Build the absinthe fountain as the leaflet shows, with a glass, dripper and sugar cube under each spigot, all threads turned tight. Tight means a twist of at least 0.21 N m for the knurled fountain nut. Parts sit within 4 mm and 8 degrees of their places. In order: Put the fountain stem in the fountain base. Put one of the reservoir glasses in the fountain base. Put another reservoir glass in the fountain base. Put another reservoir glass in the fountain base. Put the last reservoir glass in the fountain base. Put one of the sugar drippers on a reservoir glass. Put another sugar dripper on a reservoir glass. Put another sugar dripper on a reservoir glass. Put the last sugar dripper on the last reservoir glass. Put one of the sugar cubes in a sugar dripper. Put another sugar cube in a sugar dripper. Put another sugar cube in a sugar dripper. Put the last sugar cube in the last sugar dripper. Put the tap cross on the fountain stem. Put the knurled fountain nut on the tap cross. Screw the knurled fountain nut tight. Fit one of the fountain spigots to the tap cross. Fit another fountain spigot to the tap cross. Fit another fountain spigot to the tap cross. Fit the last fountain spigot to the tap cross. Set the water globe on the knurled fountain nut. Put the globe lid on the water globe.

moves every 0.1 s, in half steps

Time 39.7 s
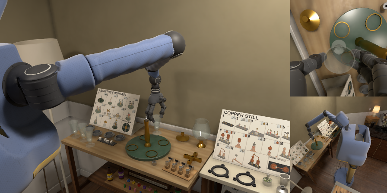C520 R510674622499600500423499436058t500459676i515539678m485540678e527539524

R555506430502490498500
R529504428502490498500
R509506444
R500510465500496500500
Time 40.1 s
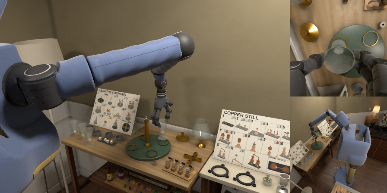C520 R519677608500600501427501431058t500459676i515539678m485540678e534540511

R497508484e505520495
R497500494
hold
hold
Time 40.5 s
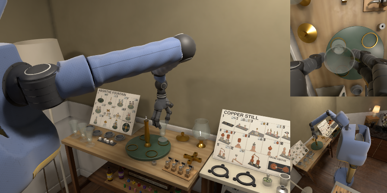C520 R519678606500600500428500431058t500459676i515539678m485540678e536541509

hold
hold
R496494499
hold
hold
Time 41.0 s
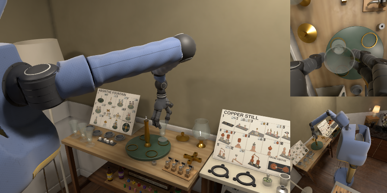C520 R519678606500600500428500431058t500459676i515539678m485540678e536541509

hold
R500514500
R503532504498500500500
R502534502
